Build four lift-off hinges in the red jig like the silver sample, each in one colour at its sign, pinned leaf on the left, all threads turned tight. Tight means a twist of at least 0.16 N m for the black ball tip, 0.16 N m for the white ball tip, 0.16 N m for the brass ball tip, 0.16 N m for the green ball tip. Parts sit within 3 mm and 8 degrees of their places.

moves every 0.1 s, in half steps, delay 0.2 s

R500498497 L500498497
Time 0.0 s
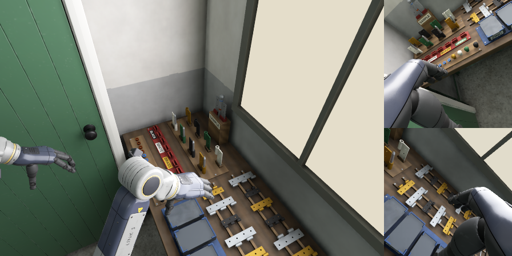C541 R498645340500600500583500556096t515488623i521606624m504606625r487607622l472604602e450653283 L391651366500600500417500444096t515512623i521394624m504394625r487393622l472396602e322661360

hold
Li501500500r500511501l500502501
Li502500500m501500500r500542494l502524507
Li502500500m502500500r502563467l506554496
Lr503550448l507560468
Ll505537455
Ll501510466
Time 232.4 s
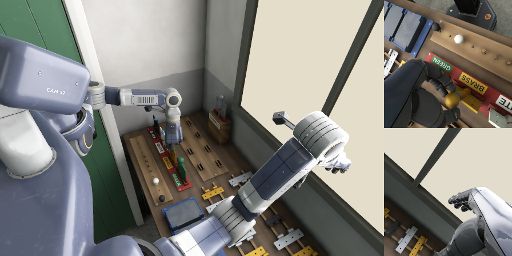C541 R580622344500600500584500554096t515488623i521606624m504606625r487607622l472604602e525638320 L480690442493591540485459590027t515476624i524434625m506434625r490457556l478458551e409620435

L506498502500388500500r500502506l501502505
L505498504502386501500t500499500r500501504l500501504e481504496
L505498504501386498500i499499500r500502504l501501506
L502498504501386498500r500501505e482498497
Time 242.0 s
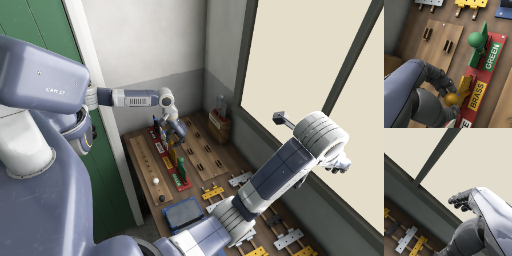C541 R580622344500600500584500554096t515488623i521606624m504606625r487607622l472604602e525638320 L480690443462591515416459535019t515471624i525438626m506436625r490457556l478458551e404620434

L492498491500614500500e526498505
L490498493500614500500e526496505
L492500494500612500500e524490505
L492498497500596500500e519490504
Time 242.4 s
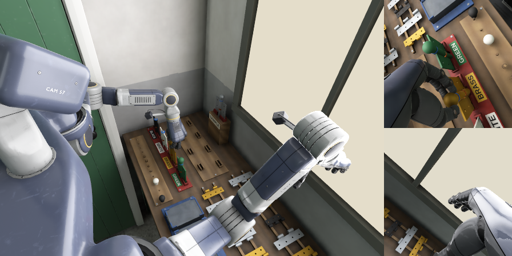C541 R580622344500600500584500554096t515488623i521606624m504606625r487607622l472604602e525638320 L479690442487591539471459587019t515471624i525438626m506436625r490457556l478458551e408619435

L494498498500574500500t499489497i498506498m501505498e515490504
L497500498500542500500t500496499i499502499m500502499
L498498496500510500500t500501500i500499500m500499500
L502498497500474500500t500502500i500498500m499498500
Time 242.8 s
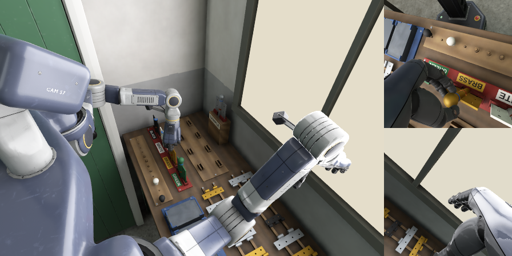C541 R580622344500600500584500554096t515488623i521606624m504606625r487607622l472604602e525638320 L479690442509591540521459589020t515472625i524437625m506436625r490457556l478458551e410617436

L505498496500442500500t500503500i500497500m500497500
L507500498500414500500t500503500i500496500m500496500e492510497
L507498500500394500500t500504500i500494500m500496500r500502504l500502503
L507498500500388500500t500502500r500501503l500501503e482504497
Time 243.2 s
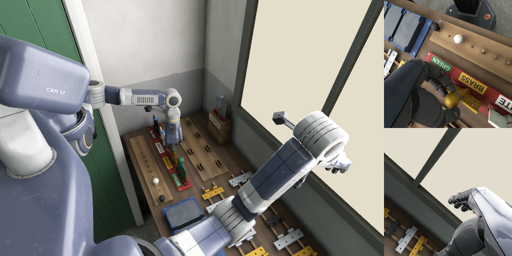C541 R580622344500600500584500554096t515488623i521606624m504606625r487607622l472604602e525638320 L480690442493591540486459590027t515475625i524434626m506433625r490457556l478458551e409619435

L506498502500386500500i499498500m501499500r500502507l501502506
L505498504500386500500r500500504l501500504
L505498504501386498500r500500504l500500503e481502496
L502498504501386498500t500499500r500500502l500500502
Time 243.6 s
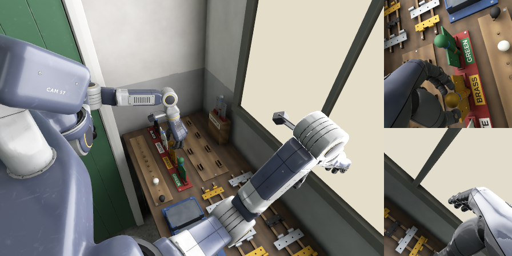C541 R580622344500600500584500554096t515488623i521606624m504606625r487607622l472604602e525638320 L480690443463591517418459541032t515477625i523430626m506430625r490459563l478460557e404621434

L498498506500386500500r500500502e484494498
L499498504500386500500
L498498506500386500500r500501501l501500501
L496498505500386500500r500501501e498502499
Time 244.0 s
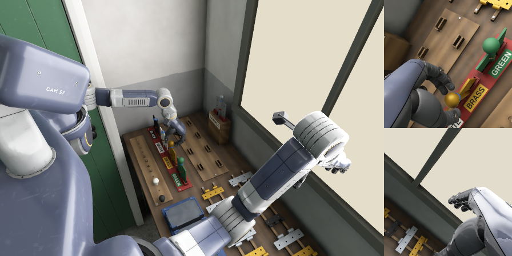C541 R580622344500600500584500554096t515488623i521606624m504606625r487607622l472604602e525638320 L480690443462591484416459465031t515476625i523430626m507430625r490459565l478460558e400620433

L495498504500386500500r500501501l500501501
L490498503502386501500e506510499
L490500500500386500500e510512500
L493498500500386500500e514514501
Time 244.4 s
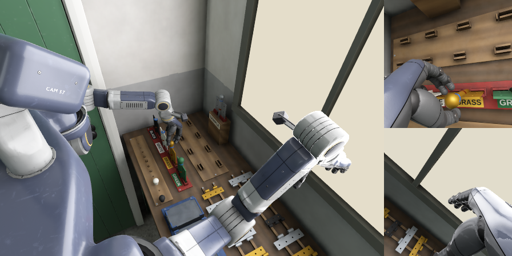C541 R580622344500600500584500554096t515488623i521606624m504606625r487607622l472604602e525638320 L480690444483591463462459417031t515476625i523430626m507430625r490460566l478461560e399621433

L491498498500386500500
L491498496502386501500l501500500e521524499
L492498494502390501500t500495500i500505500m500504500e524524498
L493498492500406500500t500494500i500506500m500505500e522524497
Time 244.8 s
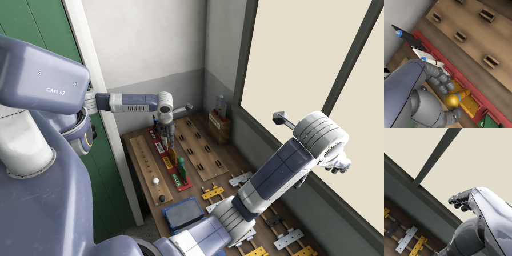C541 R580622344500600500584500554096t515488623i521606624m504606625r487607622l472604602e525638320 L479690444517591463538459417031t515476625i523430626m507430625r490460566l478461560e402626432

L496498492500426500500t500494500i500506500m500505500e518522496
L496500495500458500500t500500499i500506500m500505500e514512498
L498500499500484500500t500498499i500501499m500501499
Lt501491498i500503499m500503499r500500499l500500499
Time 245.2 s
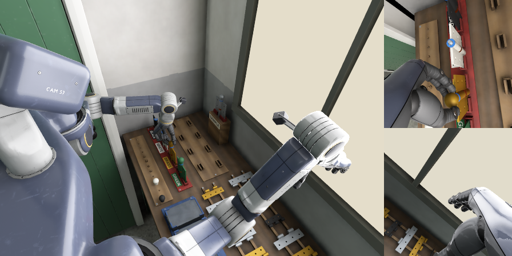C541 R580622344500600500584500554096t515488623i521606624m504606625r487607622l472604602e525638320 L479690444534591478576459449022t514473625i524437626m507436626r490460566l479461560e405630431

Lt502485496i499504498m499504498r500500497l500500497
Lt503483496i499506499m499506498
Li499506498r500500497l501500497
Lr500500497
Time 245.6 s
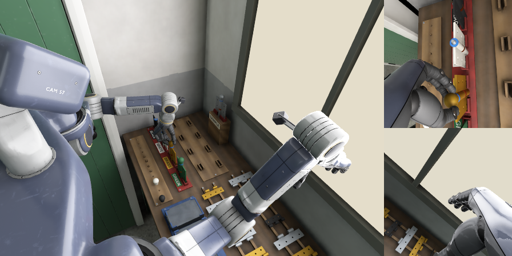C541 R580622344500600500584500554096t515488623i521606624m504606625r487607622l472604602e525638320 L479690443534591478576459450020t514471624i524437625m506436625r490460563l479461557e405630431

Lm500507497r500500497l501499498
L498500499500516500500r500500497l500499498
L500500500500542500500
L503498502500572500500m500506498r500499497l500500498e491478506
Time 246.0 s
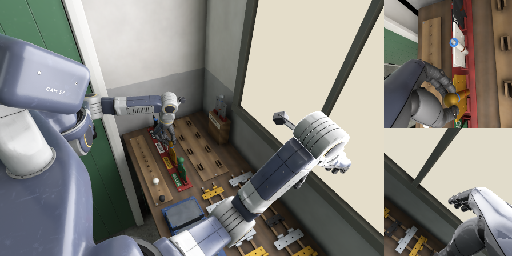C541 R580622344500600500584500554096t515488623i521606624m504606625r487607622l472604602e525638320 L479690443532591474571459443019t515471624i524437625m506436625r490460560l479460554e405630431

L506498502502596501500
L506500502502610501500t500485496i499507498l500499498e485470506
L507500500500614500500
L507500498500614500500r499499499e488478503
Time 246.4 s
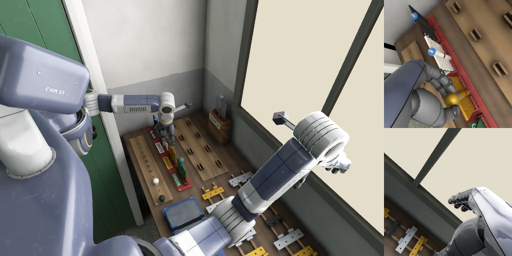C541 R580622344500600500584500554096t515488623i521606624m504606625r487607622l472604602e525638320 L479690444511591461525459412019t516471624i524437625m506436625r490459557l479460552e402624432

L508500496501614498500
L508500493501614498500e496486502
L506500492500614500500r500498499l500499499e503490502
L504500491500614500500e508492503
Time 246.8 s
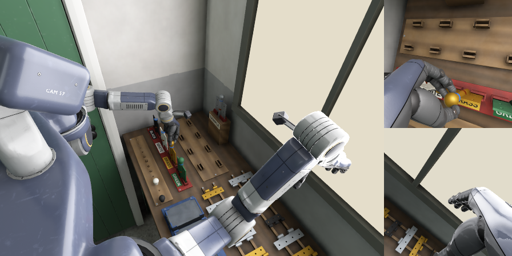C541 R580622344500600500584500554096t515488623i521606624m504606625r487607622l472604602e525638320 L480690443478591466450459424019t516471624i524437625m506436625r490459557l478459552e400620433

L503500490501614498500e510498503
L501500488501614498500e513504502
L500500487500614500500e518504503
L497500488500614500500e522504504
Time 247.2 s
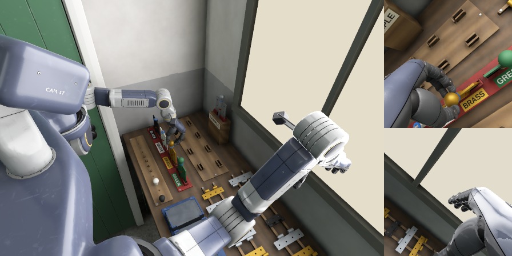C541 R580622344500600500584500554096t515488623i521606624m504606625r487607622l472604602e525638320 L480690443459591498409459497019t516471624i524437625m506436625r490457556l478458551e401619433

L496500489500614500500e522502504
L494500488498616499500t499486495e522502504
L493500490498616499500e526500505
L492500491500614500500e526498505
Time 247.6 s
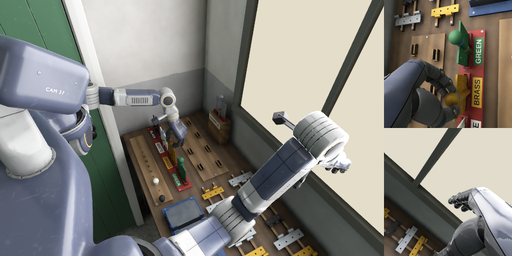C541 R580622344500600500584500554096t515488623i521606624m504606625r487607622l472604602e525638320 L480690442469591527431459560019t516471624i524437625m506436625r490457556l478458551e405619434

L490498493500614500500e526494505
L491498496500604500500e522492504
L492500497499586502500e518492503
L494500498499560502500t500493498i499503499m500503499
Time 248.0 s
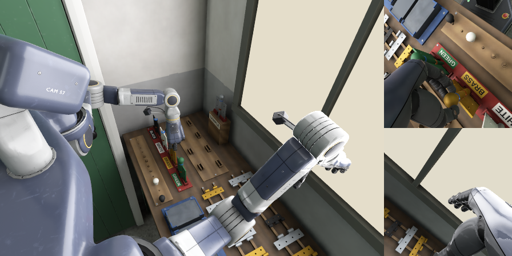C541 R580622344500600500584500554096t515488623i521606624m504606625r487607622l472604602e525638320 L479690442499591541497459591019t515471624i524437625m506436625r490457556l478458551e409618435

L497498498500528500500t500499500i500500501m500500501
L500498497500492500500t500501500i500498500m500498500
L504500495500456500500t500502500i500497500m500497500
L505500496500426500500t500503499i500496499m500496499e494508498
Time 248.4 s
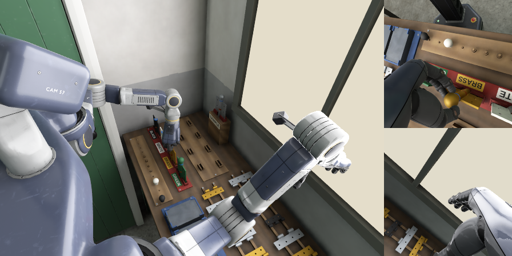C541 R580622344500600500584500554096t515488623i521606624m504606625r487607622l472604602e525638320 L479690442508592539518460590022t516472624i524436626m506435626r490457556l478458551e410617435

L507498498500404500500t500503500
L507498500502392501500i500498500m500498500e485508496
L507498500500386500500i500498500m500498500r500501502l500501501
L506498502501386498500r500502506l501502505e482502497
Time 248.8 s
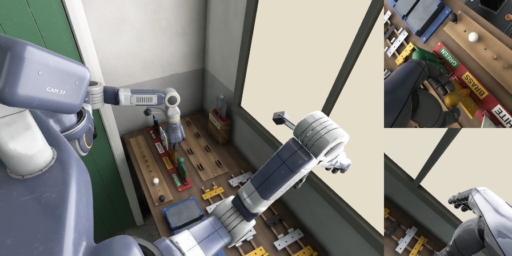C541 R580622344500600500584500554096t515488623i521606624m504606625r487607622l472604602e525638320 L480691442481591536459459582029t515476624i524432625m506432625r490457556l478458551e407620435

L505498504501386498500i500499500r500501504l500502504
L504498505500386500500r500503504l501501506e482498497
L501498506500386500500r500502504
L498498506500386500500l501501504e488494499
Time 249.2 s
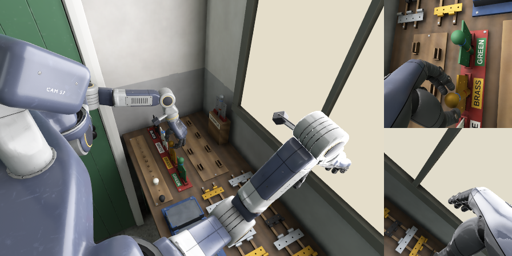C541 R580622344500600500584500554096t515488623i521606624m504606625r487607622l472604602e525638320 L480690443461591510411459522031t515476624i524431625m506430625r490459561l478460556e403620434

L498498506500386500500l500500502
L496498505500386500500r500499502l500500501
L495498504500386500500e503502500
L492498504500386500500
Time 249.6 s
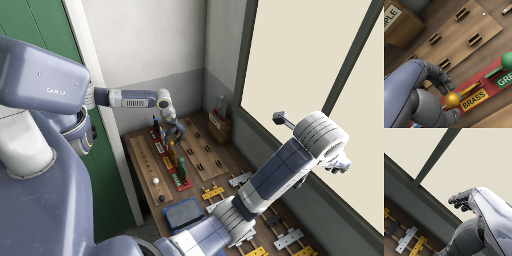C541 R580622344500600500584500554096t515488623i521606624m504606625r487607622l472604602e525638320 L480690443469591473431459440031t515476624i524431625m506430625r490460565l479461559e400620433

L492498501502386501500e507508500
L493498500502386501500
L491498498500386500500e517518500
L491500496500386500500e520520500
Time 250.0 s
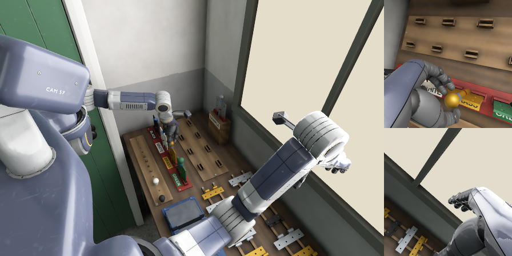C541 R580622344500600500584500554096t515488623i521606624m504606625r487607622l472604602e525638320 L479690444495591460490459409031t515476624i524431625m506430625r490460566l479461559e400622433

L492498494500386500500e524524498
L492498494500396500500t500496500i500504500m500504500e522526497
L495498494500414500500e520524497
L496500495502442501500t500496500i500504500m500504500
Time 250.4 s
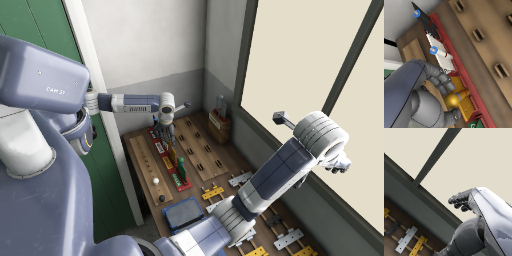C541 R580622344500600500584500554096t515488623i521606624m504606625r487607622l472604602e525638320 L479690444527591469560459431029t515475624i524432625m506431625r490460566l479461559e404627432

L498500496502474501500t500496500i500504500m500504500
L500498497500492500500t500501500i500504500m500504500
L498498499i500504500m500504500
Lt500497500i499500500m500501500
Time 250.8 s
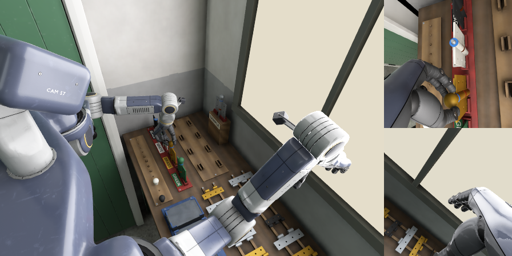C541 R580622344500600500584500554096t515488623i521606624m504606625r487607622l472604602e525638320 L479690444534591478577460450022t515474624i524437625m506436625r490460566l479461559e405629432

Lt501490498i499501499m500502499r500500499l500500499
Lt501484496i499503499m500504498r500500497l500500497
Lt502484495i499505498m500506497l501500497
L500498497500516500500t502477493i499510497m500510496r500500497
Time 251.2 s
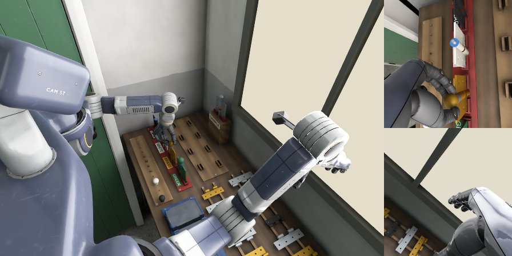C541 R580622344500600500584500554096t515488623i521606624m504606625r487607622l472604602e525638320 L479690443534591478576459450020t515471624i523437625m506436625r490460564l478461558e405629432

L500498500500542500500t504469488i498515495m499515493r500500497l501499498
L503498502500570500500l500500498e491476506
L506498502500592500500t503468486i497516494m500517492r500500497l500500498
L507498500500606500500m500516493l500500498e486472505
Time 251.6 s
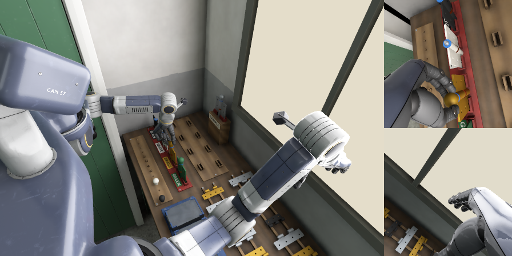C541 R580622344500600500584500554096t515488623i521606624m504606625r487607622l472604602e525638320 L479690444526591468558459430018t516470624i524438625m505437625r490460561l479460555e404627432

L507498500501610498500r500499497l500499498
L507498498501610498500e486478502
L506498495500610500500t502469487l500499498
L506498495500610500500i498517494r499499499e498484503
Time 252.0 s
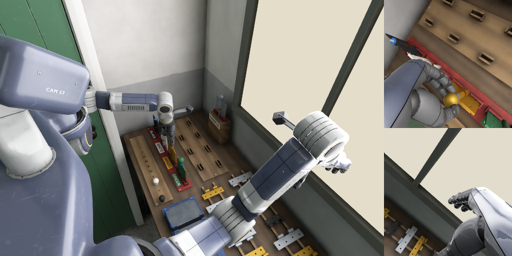C541 R580622344500600500584500554096t515488623i521606624m504606625r487607622l472604602e525638320 L480690443491591460480459411017t516470624i523437625m505437625r490459558l479459553e400621433

L508498493501612498500e500488503
L504498491501612498500e502496501
L503500490501610498500i498516494r500499499l500499499e510498503
L503500490501610498500e515500504
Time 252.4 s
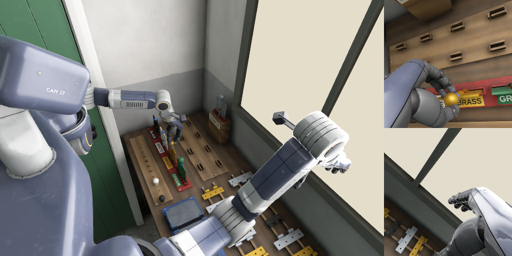C541 R580622344500600500584500554096t515488623i521606624m504606625r487607622l472604602e525638320 L480690443465591479421459455017t516470624i523438625m505437625r490458557l478459551e400619433

L501498488500610500500e518504503
L498500489500612500500e520508503
L497500488501612498500e522502504
L496498489501610498500e522500504
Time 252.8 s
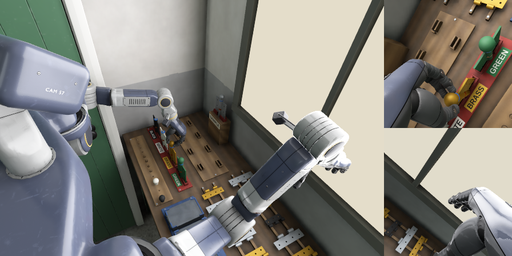C541 R580622344500600500584500554096t515488623i521606624m504606625r487607622l472604602e525638320 L480690443460591508411459518017t516470624i523438625m505437625r490458556l478458551e403619434

L493500490500610500500t501469487r500499500e526500505
L493500492500602500500e522500504
L493498492500584500500e518500503
L494498495500566500500e518496503
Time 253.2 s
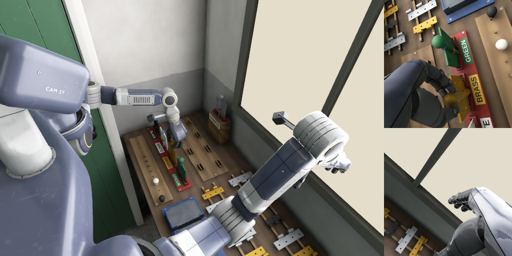C541 R580622344500600500584500554096t515488623i521606624m504606625r487607622l472604602e525638320 L480690442478591534451459577017t517470624i524438625m505437625r490457556l478458551e407619435

L495500496500554500500t497469487
L495500496500546500500
L495498496498542499500
L497498498499538502500t493469487
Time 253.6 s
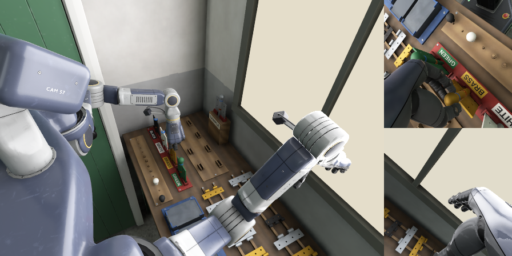C541 R580622344500600500584500554096t515488623i521606624m504606625r487607622l472604602e525638320 L479690442494591541487459590016t520469624i523438625m504439625r490457556l478458551e409618435

L498500496499532502500
L498500496500528500500
L498500496500524500500t491470487i498517494
L498500496500516500500e506492502
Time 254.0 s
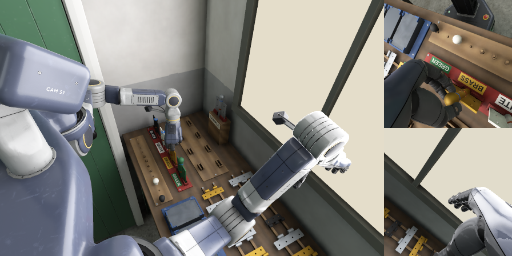C541 R580622344500600500584500554096t515488623i521606624m504606625r487607622l472604602e525638320 L479690442504591540509459591016t521469624i523437625m504439625r490457556l478458551e410618435

L500500497500508500500t489470487
L500500497
hold
Lt489470486i497515494
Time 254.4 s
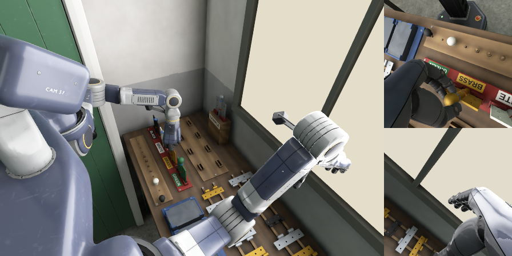C541 R580622344500600500584500554096t515488623i521606624m504606625r487607622l472604602e525638320 L479690442506591540515459590016t520469624i525438625m504439625r490457556l478458551e410617436

Lt495485495i498508498m501508497
Lt501500500i499500500m500501500
Lt500501500i500498500m500499500
Lt500502500i500497500m500497500
Lt499502500i500496500m500496500
Lt498505500i500494500m500494500r500501502l500501501
Lt496505500m501495500r500500504l501503503
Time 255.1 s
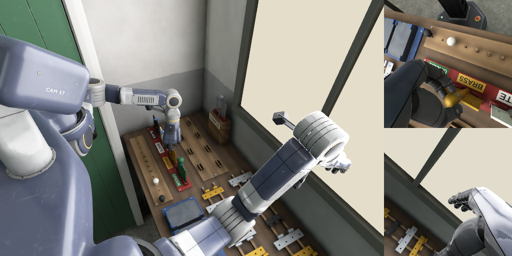C541 R580622344500600500584500554096t515488623i521606624m504606625r487607622l472604602e525638320 L479691442507591540516459590023t521473624i524435625m504436625r490457556l478458551e410617436

Lt495503500r500501504l500501504
Li499499500m502498500r500503504l500500505
Lt498499500m501499500r500502504l501501505
L500498497500486500500r500501505
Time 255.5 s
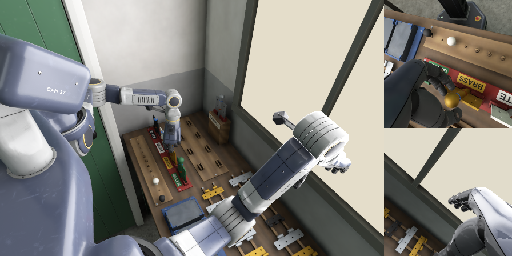C541 R580622344500600500584500554096t515488623i521606624m504606625r487607622l472604602e525638320 L479691442507591540515459590032t516477624i524430625m505431625r490458560l478460554e410617436

L502498497500460500500l501501503
L505498496500432500500
L507498498500408500500r500500501e490508497
L506498499500406500500
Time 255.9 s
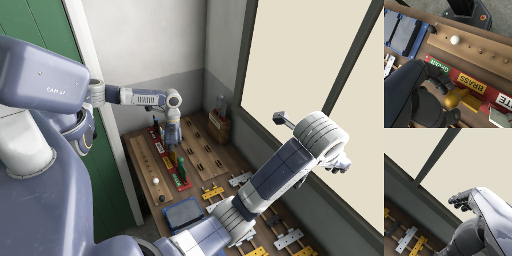C541 R580622344500600500584500554096t515488623i521606624m504606625r487607622l472604602e525638320 L479691442498591540497460591031t515476624i523430625m506430625r490460565l479461559e409619435

L504498501501420498500
L503498500501446498500t500495500i500504500m500505500e491502498
L501498498500476500500
L500498497t500495500i500504500m500505500
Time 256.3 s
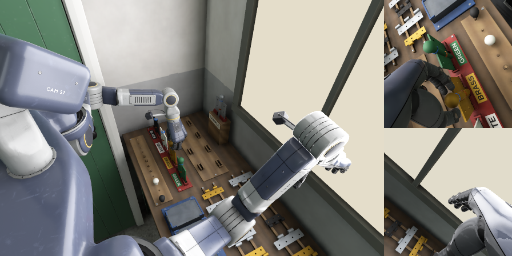C541 R580622344500600500584500554096t515488623i521606624m504606625r487607622l472604602e525638320 L480691442475592532443460572031t515476624i523430625m506430625r490460566l479461560e406619435

Lt500501500i500505500m500505500
Lm500505500
Li500505500m500506500
Lt500491498i500502499m500503498
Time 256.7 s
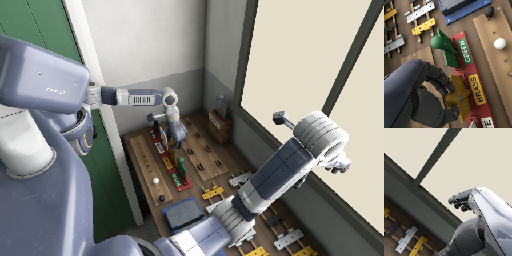C541 R580622344500600500584500554096t515488623i521606624m504606625r487607622l472604602e525638320 L480690442473592530440460569023t515474625i524436626m506437626r490460566l479461560e406619435

Lt502477493i499507497m500507495r500500498l500500498
Lt503466487i498513495m499512493r500500497
Lt504467487i497515495m499515493r500500497l501500497
Li497516494r500500497
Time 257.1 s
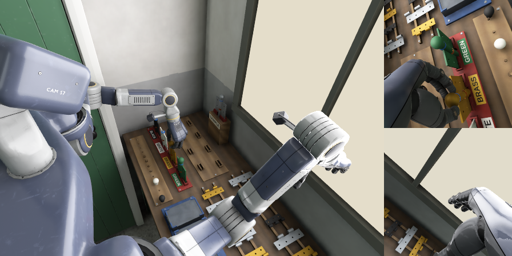C541 R580622344500600500584500554096t515488623i521606624m504606625r487607622l472604602e525638320 L480691442473591530440460569018t515471624i524437625m506438625r490460564l479461558e406619435

Lr500500497l501499497
Lt503476491i498513496m501512495r500500497
Lt502478492i499511496m501510495r500500497l500500498
Lt503476492i498512496m500511495r500499497l500500498
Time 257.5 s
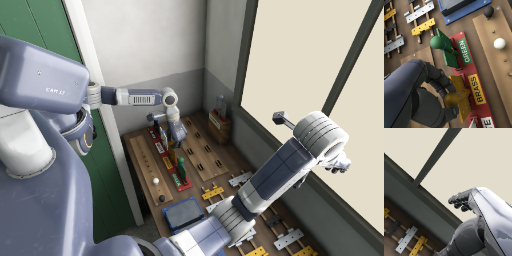C541 R580622344500600500584500554096t515488623i521606624m504606625r487607622l472604602e525638320 L480690442473591530440459569018t515470624i523437625m505438625r490460560l479460555e406619435

Lt502474491i498513496m499512495l500500498
Ll500499498
L498498496500512500500t503469487i498515494m500514493r499499498
L496500495500536500500t504468487i497516494m500515493l500499499
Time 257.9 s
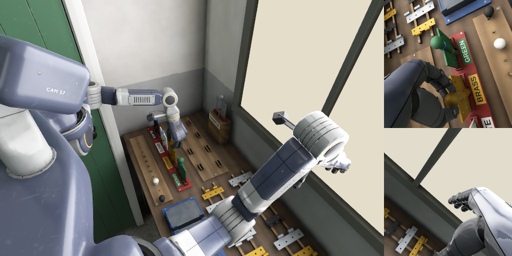C541 R580622344500600500584500554096t515488623i521606624m504606625r487607622l472604602e525638320 L480690442473591531441459569018t515470624i524437625m505438625r490459557l479460552e406619435

L496500492500550500500r500499499l500499499
L495500494500548500500t501468487r500498499e515492504
L495498494500542500500t499468486m500513493
L494500495500538500500
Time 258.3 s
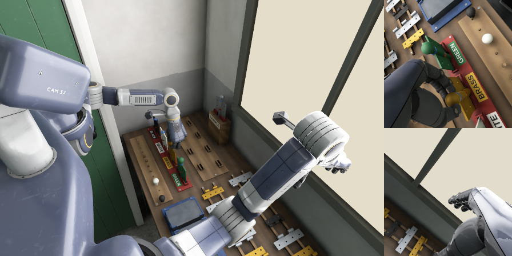C541 R581622344500600500584500554096t515488623i521606624m504606625r487607622l472604602e525638320 L480690442485591538466459585017t520470624i523437625m506440625r490457556l478459551e408619435

L494500495500534500500t495468486m499512494
L495500496500530500500
L495500496500524500500t492469487i499518493m499510495
L495500496500520500500
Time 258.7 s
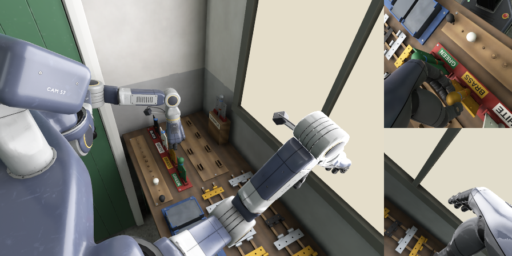C541 R580622344500600500584500554096t515488623i521606624m504606625r487607622l472604602e525638320 L480690442493591540485459590016t523469624i522436625m505442624r490457556l478459551e409618435

L498500496500516500500t490470487m501510494
hold
Lt489471487
hold
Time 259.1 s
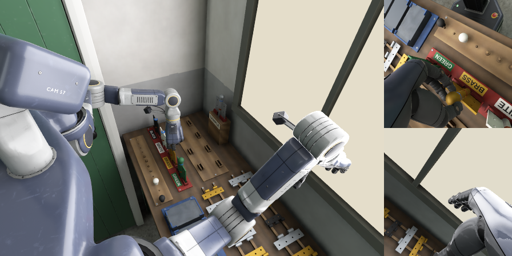C541 R580622344500600500584500554096t515488623i521606624m504606625r487607622l472604602e525638320 L480690442497591541494459591016t523469624i524436625m505441624r490457556l478459551e409618435

Lt487471487
Lt495485495i498509497m500505497
Lt501500500i500501500m500501500
Lt500501500i500499500m500499500
Lt499502500i500497500m500497500
Lt498503500i500496500m500496500
Lt497505500i500495500m500491500r500501502l500501501
Lt494505500i500497500m501491500r500503503l501503503
